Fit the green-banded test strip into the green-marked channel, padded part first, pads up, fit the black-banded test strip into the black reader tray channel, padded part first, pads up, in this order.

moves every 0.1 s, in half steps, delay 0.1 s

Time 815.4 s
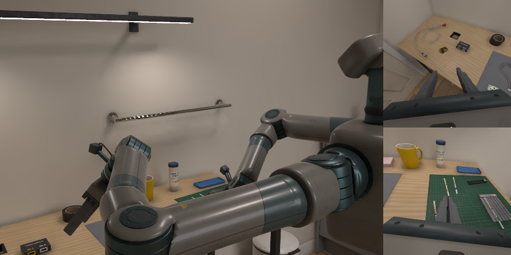C513 R517655589468556576592500539005e581578600 L420617474438577517526500597060e476577380

R504468495e501474503
R504466495496500499500e501474503
R504466493e503474503
R506466494496500499500
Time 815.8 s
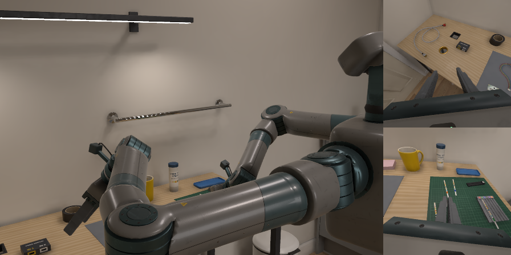C513 R518651588468557575592500539005e582575600 L420617474438577517526500597060e476576380

R506474495
hold
hold
R502496501
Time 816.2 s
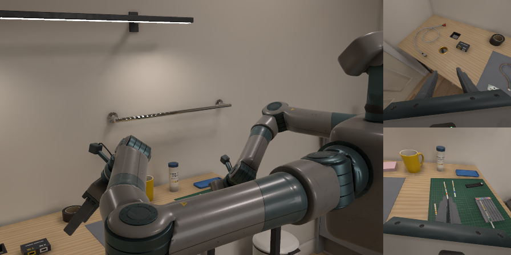C513 R518647588469559575592500539005e582571601 L420617474438577517526500597060e476576380

hold
hold
R504486495498500499500
R507474492496500499500
